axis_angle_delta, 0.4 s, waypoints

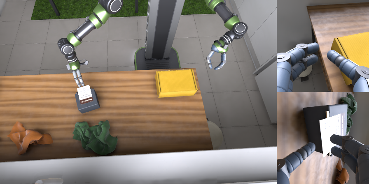R 492 -592 87, 79 22 -57, 55 15 82, 25, tips 0 -22 145, 12 21 147, -12 20 147. L 474 204 177, 80 -28 -53, -33 -94 0, 14, tips 0 16 146, 12 -15 147, -12 -15 147. Base. Camera 987 -281 1040, -40 3 -92, 6 100 1

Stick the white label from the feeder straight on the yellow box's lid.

right position: 0.1 0.0 -0.2; rotation: -0.60 0.68 -0.41 0.3; thumb: 0.0 0.0 0.0; index: 0.0 0.0 0.0; middle: 0.0 0.0 0.0
left position: 0.0 0.0 0.0; rotation: 0.43 -0.89 -0.16 0.2; gripper: 1.4; thumb: 0.0 0.1 0.0; index: 0.0 0.1 0.0; middle: 0.0 0.0 0.0
base: 0.0 0.1 0.0
